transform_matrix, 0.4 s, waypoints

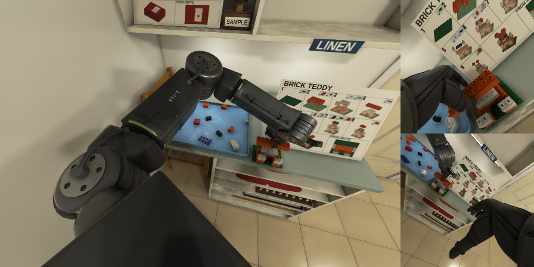R 351 -243 295, 0 0 -100, 92 39 0, 81, tips 13 -10 103, 18 89 104, 3 90 105, -11 90 102, -24 88 86. L 561 60 101, 0 0 -100, -90 -43 0, 15, tips 13 -20 104, 12 -58 105, 6 -38 53, -9 -36 47, -18 -35 43. Base. Head 43 49. Camera 111 50 540, 48 45 -75, 68 -73 0
right matrix: -0.389 0.921 0.003 0.351 0.921 0.389 0.000 -0.243 -0.001 0.003 -1.000 0.295; gripper: 0.081; thumb: 0.013 -0.010 0.103; index: 0.018 0.089 0.104; middle: 0.003 0.090 0.105; ring: -0.011 0.090 0.102; little: -0.024 0.088 0.086
left matrix: 0.430 -0.903 -0.004 0.561 -0.903 -0.430 0.004 0.060 -0.006 0.002 -1.000 0.101; gripper: 0.015; thumb: 0.013 -0.020 0.104; index: 0.012 -0.058 0.105; middle: 0.006 -0.038 0.053; ring: -0.009 -0.036 0.047; little: -0.018 -0.035 0.043
base: 0.000 0.000 0.000
head: 0.749 0.849

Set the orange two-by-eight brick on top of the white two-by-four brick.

right matrix: -0.389 0.921 0.003 0.351 0.921 0.389 0.001 -0.241 -0.001 0.003 -1.000 0.295
left matrix: 0.446 -0.895 0.001 0.565 -0.895 -0.446 -0.003 0.051 0.004 0.000 -1.000 0.091; gripper: 0.000; thumb: 0.016 -0.050 0.092; index: 0.018 -0.028 0.092; ring: -0.009 -0.035 0.048; little: -0.018 -0.035 0.042
head: 0.747 0.849
